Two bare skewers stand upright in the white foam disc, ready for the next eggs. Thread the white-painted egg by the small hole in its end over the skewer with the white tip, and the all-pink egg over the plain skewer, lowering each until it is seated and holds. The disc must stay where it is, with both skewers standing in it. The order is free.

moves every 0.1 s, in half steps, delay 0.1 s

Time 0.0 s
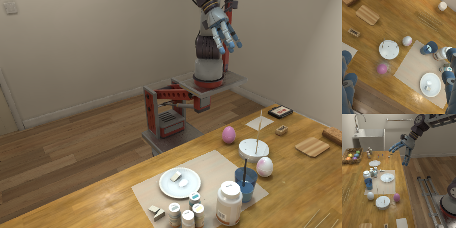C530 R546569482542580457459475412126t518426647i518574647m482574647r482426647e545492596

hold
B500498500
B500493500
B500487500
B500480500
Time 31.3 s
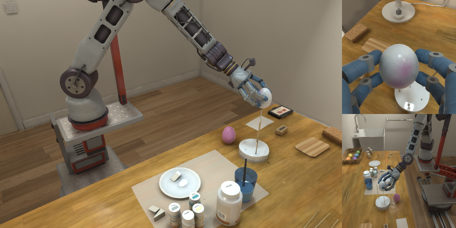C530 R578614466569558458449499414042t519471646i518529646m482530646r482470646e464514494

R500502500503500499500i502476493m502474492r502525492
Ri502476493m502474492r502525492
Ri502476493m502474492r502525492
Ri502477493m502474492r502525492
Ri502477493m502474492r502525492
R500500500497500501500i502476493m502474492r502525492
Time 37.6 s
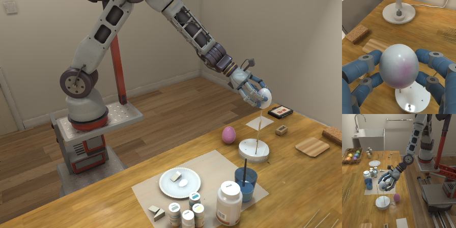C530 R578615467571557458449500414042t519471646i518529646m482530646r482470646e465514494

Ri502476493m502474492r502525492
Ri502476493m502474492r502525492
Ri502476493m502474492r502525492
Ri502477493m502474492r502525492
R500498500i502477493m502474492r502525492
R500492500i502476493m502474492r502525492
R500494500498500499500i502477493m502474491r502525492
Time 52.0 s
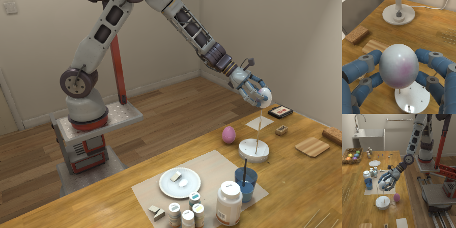C530 R578614467571556457449499414042t519471646i518529646m482530646r482470646e464514494

R502502501501500503500i502476493m502474492r502525492
Ri502476493m502474492r502525492
R500500500499500502500i502476493m502474492r502525492
Ri502476492m502474491r502525492
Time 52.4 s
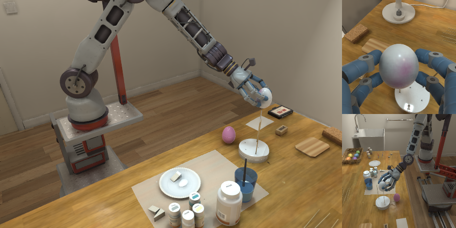C530 R578615467570558458449498414042t519471646i518529646m482530646r482470646e465515494

Ri502476492m502474491r502525492
Ri502476493m502474492r502525492
Ri502476493m502474492r502525492
R500496500i502476493m502474492r502525492
R501494498i502476492m502474491r502525492
R499496497502500501500i502476492m502474491r502525492
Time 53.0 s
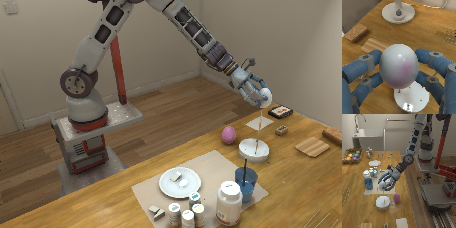C530 R578614467570558457449498414042t519471646i518529646m482530646r482470646e464514494

R499500497i502476493m502474492r502525493
R500502500502500501500i502476493m502474492r502525492
Ri502476493m502474492r502525492
Ri502476493m502474492r502525492
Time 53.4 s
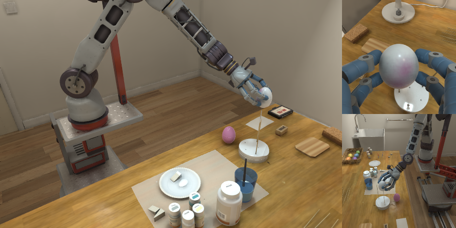C530 R578614467569559458449498414042t519471646i518529646m482530646r482470646e464514494

Ri502476493m502474492r502525492
Ri502476493m502474492r502525492
Ri502476493m502474492r502525492
R500502500i502476493m502474492r502525492
R500508500i502476493m502474492r502525492
R500508500i502476493m502474492r502525492
Ri502476493m502474492r502525492
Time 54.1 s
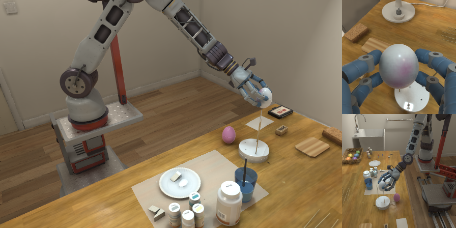C530 R578615467569559458449498414042t519471646i518529646m482530646r482470646e465515494

R500502500i502476493m502474492r502525492
Ri502476493m502474492r502525492
Ri502476493m502474492r502525492
R500498500i502476493m502474492r502525492
R500494500i502476493m502474492r502525492
R500492500i502476493m502474492r502525492
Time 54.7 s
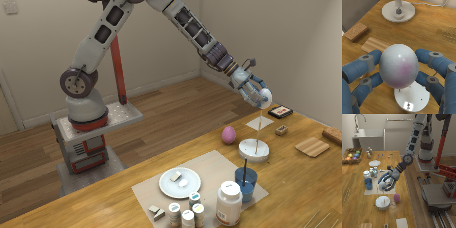C530 R578615467569559458449498414042t519471646i518529646m482530646r482470646e465514494

R500496500502500501500i502476493m502474492r502525492
Ri502476493m502474492r502525492
R501502498i503476493m502474492r502525492
Ri503476493m502474492r502525492
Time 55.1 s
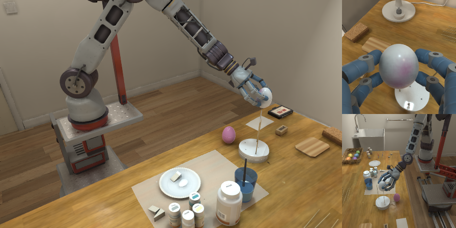C530 R578614466569559458449499414042t519471646i518529646m482530646r482469646e464514494

R500500500i503476493m503474492r502525492
Ri503476493m503474492r502525492
R500500500501500503500i503476493m503474492r503525492
Ri503476493m503474492r503525492
R500500500501500503500i503476493m503474492r503525492
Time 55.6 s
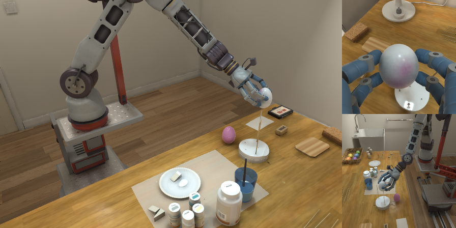C530 R578614466568560459449499414042t519471646i518529646m482530646r482469646e464514493

Ri503476493m503474492r503525492
R500500500502500501500i503476493m503474492r503525492
Ri503476493m503474492r503525492
Ri503476493m503474492r503525492
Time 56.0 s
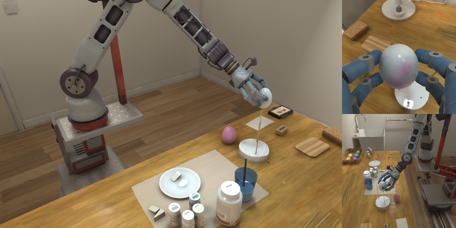C530 R578615467568561459449499414042t519471646i518529646m482530646r482469646e464514493

Ri503476493m503474492r503525492
Ri503476493m503474492r503525492
Ri503476493m503474492r503525492
R500500500499500497500i503476493m503474492r503525492
R500502500i503476493m503474492r503525492
R500502500498500499500i503476493m503474492r503525492
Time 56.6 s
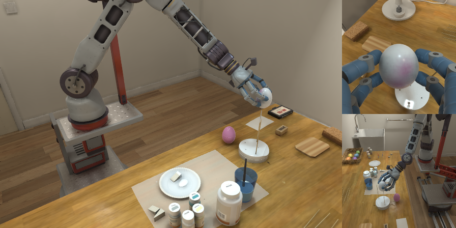C530 R578615467568560459449499414042t519471646i518529646m482530646r482469646e464514493

R500502500498500499500i503476493m503474492r503525492
Ri503476493m503474492r503525492
Ri503476493m503474492r503525492
Ri503476493m503474492r503525492
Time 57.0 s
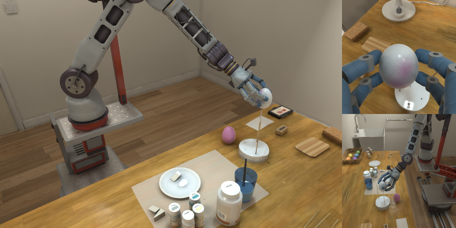C530 R578615467569560459449499414042t519471646i518529646m482530646r482470646e464514494

Ri503476493m503475492r503525492
R500502500i503476493m503475492r503525492
R500504500i503476493m503474492r503525492
R500506500i503476493m503474492r503525492
Ri503476493m503475492r503525492
Ri503476493m503475492r503525492
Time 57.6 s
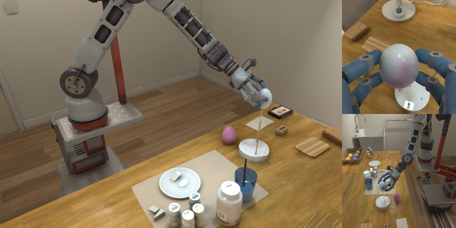C530 R578615467569560459449499414042t519471646i518529646m482530646r482470646e465515494

Ri503476493m503475492r503525492
Ri503476493m503475492r503525492
R500500500i503476493m503475492r503525492
R500494500i503476493m503475492r503525492
R500492500i503476493m503474492r503525492
R500496500499500502500i503476493m503474492r503525492
Ri503476493m503475492r503525492
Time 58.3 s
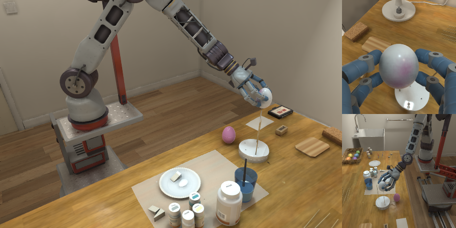C530 R578614467569560459449499414042t519471646i518529646m482530646r482469646e464514494

Ri503476493m503475492r503525492
Ri503476493m503475492r503525492
Ri503476493m503474492r503525492
Ri503476493m503474492r503525492
R500502500i503476493m503475492r503525492
R500506500i503476493m503475492r503525492
R500506500i503476493m503475492r503525492
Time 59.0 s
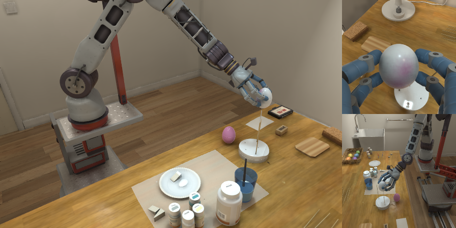C530 R578615467568560458449498414042t519471646i518529646m482530646r482470646e465514494

Ri503476493m503475492r503525492
Ri503476493m503475492r503525492
Ri503476493m503475492r503525492
Ri503476493m503475492r503525492
R500502500i503476493m503475492r503525492
R500504500i503476493m503475492r503525492
Ri503476493m503475492r503525492
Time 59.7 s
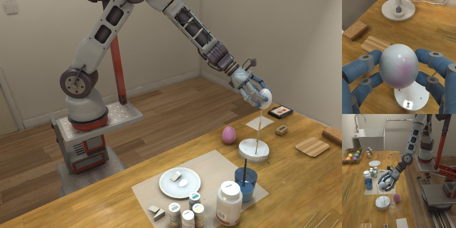C530 R578616467568560458449498414042t519471646i518529646m482530646r482470646e465515494

Ri503476493m503475492r503525492
Ri503476493m503475492r503525492
Ri503476492m503475492r503525492
Ri503476492m503475492r503525492
R500504500i503476493m503475492r503525492
R500512500i503476493m503475492r503525492
R498522499499500497500i503476493m503475492r503525492
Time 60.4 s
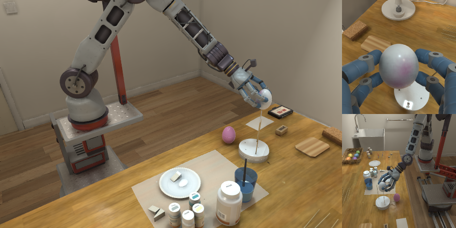C530 R578616467568560458449498414042t519471646i518529646m482530646r482470646e466515494

R498526499i503476493m503475492r503525492
R500530500499500497500i503476493m503475492r503525492
R500530500i503476493m503475492r503525492
R500530500t499516495i503476492m503475492r503525492
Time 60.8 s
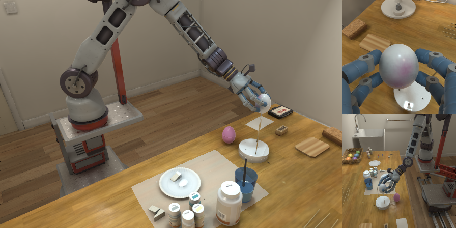C530 R578622466569559458449498414042t519471646i518529646m482530646r482470646e469518494

R499528502i503476492m503475492r503525492
R500526500i503476493m503475492r503525492
R500518500i503476493m503475492r503525492
R500512500i503476493m503475492r503525492
